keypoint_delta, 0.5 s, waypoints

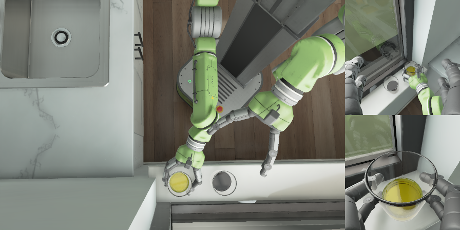R 25 954 -118, -33 43 -84, -93 0 37, 61, tips 19 -40 146, 18 37 146, -18 40 146, -18 -42 146. L 159 645 4, -50 52 -69, -77 10 63, 126, tips 18 74 147, 18 -74 147, -18 -74 147, -18 74 147. Camera 1016, 1 99 12, 100 -1 0

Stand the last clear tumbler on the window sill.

R500513500487498505514498495t500516498i500475494m500473494r500525495 L500500501
